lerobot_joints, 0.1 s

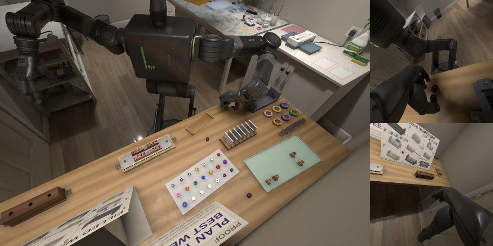R joints 57 113 -33 131 98 -65 29, 317 -399 242, 0 0 -100, 100 0 0, 96, tips 15 -12 123, 21 106 124, 4 106 125, -13 107 122, -28 104 102. L joints 107 124 -119 138 107 -93 -104, 89 356 22, 0 1 -100, 50 87 1, 22, tips 17 -21 107, 17 -72 108, 6 -44 75, -10 -40 66, -22 -39 60. Torso joints 276. Base. Camera 721 218 694, -58 -9 -81, -15 99 0
{"right_j1.pos": 56.6, "right_j2.pos": 113.3, "right_j3.pos": -33.3, "right_j4.pos": 130.6, "right_j5.pos": 98.4, "right_j6.pos": -64.6, "right_j7.pos": 28.7, "right_grip.pos": 100, "right_thumb_x.pos": 14.9, "right_thumb_y.pos": -12.1, "right_thumb_z.pos": 123.1, "right_index_x.pos": 21.1, "right_index_y.pos": 105.7, "right_index_z.pos": 124.2, "right_middle_x.pos": 4.0, "right_middle_y.pos": 106.4, "right_middle_z.pos": 125.3, "right_ring_x.pos": -12.5, "right_ring_y.pos": 106.7, "right_ring_z.pos": 121.6, "right_little_x.pos": -28.1, "right_little_y.pos": 104.4, "right_little_z.pos": 102.2, "left_j1.pos": 106.7, "left_j2.pos": 124.1, "left_j3.pos": -118.9, "left_j4.pos": 137.6, "left_j5.pos": 107.4, "left_j6.pos": -93.5, "left_j7.pos": -104.2, "left_grip.pos": 23, "left_thumb_x.pos": 16.7, "left_thumb_y.pos": -21.1, "left_thumb_z.pos": 106.9, "left_index_x.pos": 17.0, "left_index_y.pos": -72.1, "left_index_z.pos": 107.7, "left_middle_x.pos": 6.3, "left_middle_y.pos": -43.5, "left_middle_z.pos": 74.6, "left_ring_x.pos": -9.7, "left_ring_y.pos": -40.0, "left_ring_z.pos": 66.1, "left_little_x.pos": -21.5, "left_little_y.pos": -38.9, "left_little_z.pos": 59.9, "t1.pos": 275.8, "forward.pos": 0.0, "left.pos": 0.0, "turn_left.pos": 0.0}

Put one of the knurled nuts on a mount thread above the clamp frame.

{"right_j1.pos": 56.6, "right_j2.pos": 113.3, "right_j3.pos": -33.2, "right_j4.pos": 130.6, "right_j5.pos": 98.4, "right_j6.pos": -64.6, "right_j7.pos": 28.7, "right_grip.pos": 100, "right_thumb_x.pos": 14.9, "right_thumb_y.pos": -12.0, "right_thumb_z.pos": 123.1, "right_index_x.pos": 21.1, "right_index_y.pos": 105.6, "right_index_z.pos": 124.2, "right_middle_x.pos": 3.9, "right_middle_y.pos": 106.3, "right_middle_z.pos": 125.3, "right_ring_x.pos": -12.6, "right_ring_y.pos": 106.7, "right_ring_z.pos": 121.6, "right_little_x.pos": -28.2, "right_little_y.pos": 104.3, "right_little_z.pos": 102.2, "left_j1.pos": 106.4, "left_j2.pos": 123.6, "left_j3.pos": -121.5, "left_j4.pos": 136.9, "left_j5.pos": 105.7, "left_j6.pos": -91.3, "left_j7.pos": -105.2, "left_grip.pos": 23, "left_thumb_x.pos": 16.7, "left_thumb_y.pos": -21.0, "left_thumb_z.pos": 106.9, "left_index_x.pos": 16.8, "left_index_y.pos": -71.7, "left_index_z.pos": 107.5, "left_middle_x.pos": 6.3, "left_middle_y.pos": -43.9, "left_middle_z.pos": 74.7, "left_ring_x.pos": -9.7, "left_ring_y.pos": -40.4, "left_ring_z.pos": 66.0, "left_little_x.pos": -20.9, "left_little_y.pos": -38.9, "left_little_z.pos": 60.0, "t1.pos": 275.8, "forward.pos": 0.0, "left.pos": 0.1, "turn_left.pos": 0.0}
